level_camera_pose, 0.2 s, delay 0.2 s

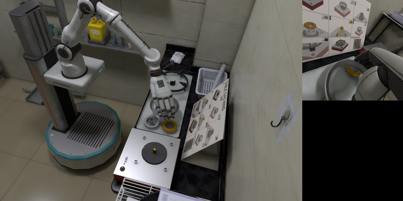R 115 979 921, 11 99 1, 31 -2 -95, 136, tips 23 -28 168, 31 161 170, 6 161 172, -18 157 169, -40 149 145. Camera 1060, 2 71 70, 100 -3 0
R529745480511599501531498405136t500500500i500500500m500500500r500500500l500500500

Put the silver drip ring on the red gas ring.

R524739458510599500516498401136t496511503i499486505m500490502r501495501
